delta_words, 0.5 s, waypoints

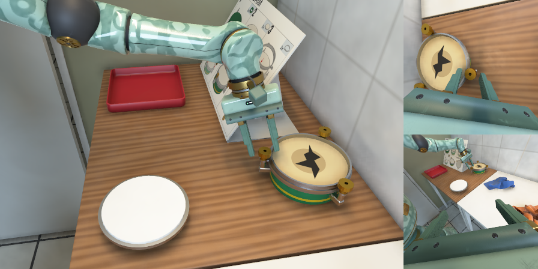R -252 228 -33, 49 47 73, 86 -11 -51, 110. L 128 425 500, 30 91 -29, -94 33 6, 40. Base. Camera 504, 0 62 79, 100 0 0

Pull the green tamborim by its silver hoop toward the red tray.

R right 0 L right 6 down 19 near 7 tipaway 1 B500500500
